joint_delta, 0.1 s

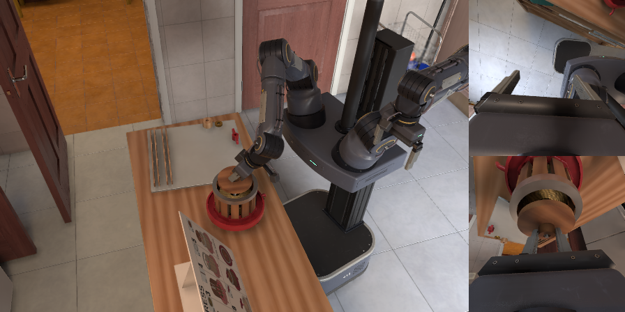R joints -40 61 4 71 -48 81 -53, 506 38 203, 22 -48 -85, 90 43 0, 34. L joints -4 -33 -10 110 -25 100 -9, 180 361 404, 0 -1 -100, 0 -100 1, 110. Torso joints 530. Base. Camera 1014 874 1233, -37 -62 -69, -85 52 0

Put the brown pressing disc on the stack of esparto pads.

R506530494512492463524466 B500500500
